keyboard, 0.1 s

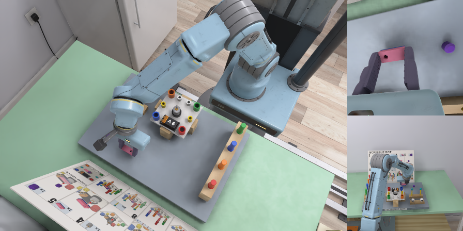R -154 793 251, -20 93 -32, -86 -1 50, 39. Camera 852, 1 91 41, 100 -1 0

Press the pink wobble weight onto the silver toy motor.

> d7 r18 w5 x39
